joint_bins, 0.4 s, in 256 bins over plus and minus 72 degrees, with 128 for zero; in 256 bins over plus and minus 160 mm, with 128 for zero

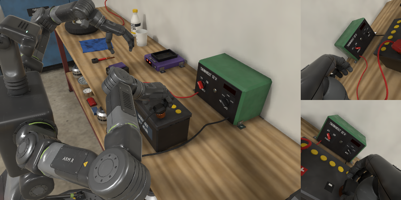R joints 137 58 -103 132 -110 76 -102, 447 -189 199, 28 3 -96, 96 0 28, 35, tips 14 17 125, 21 68 126, 4 68 126, -13 69 122, -28 62 109. L joints 138 53 -94 113 98 -69 35, 450 148 279, 18 -5 -98, -85 49 -18, 66, tips 15 -6 124, 21 -87 125, 4 -87 125, -12 -88 122, -28 -90 109. Torso joints 233. Camera 104 -766 732, 38 70 -60, 88 -48 0

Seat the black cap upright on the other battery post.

129 123 126 116 144 128 118 53 128 128 128 128 128 128 128 128 128 128 128 128 128 128 128 128 128 128 128 128 128 128 175 128 128 128 128 128 128 128 128 128 128 128 128 128 128 128 128
